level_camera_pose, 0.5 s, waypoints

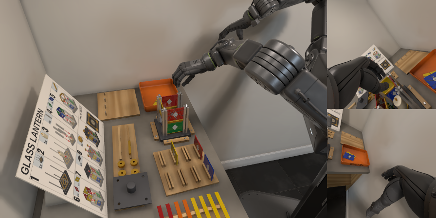R 283 445 960, 0 100 -1, -85 0 53, 81, tips 13 -10 103, 18 89 104, 3 90 105, -11 90 102, -24 88 86. L 59 494 750, -36 93 3, 93 36 9, 16, tips 13 -25 105, 18 -54 105, 3 -54 105, -11 -54 102, -23 -56 92. Base. Camera 695, -1 64 77, 100 1 0
R571611490500600499415500553081t500500500i500500500m500500500r500500500l500500500 L515624438464593503593536509016t500500500i500500500m500500500r500500500l500500500 B500500500

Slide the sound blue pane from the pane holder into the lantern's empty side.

L532631387487599499595512529016r500499500
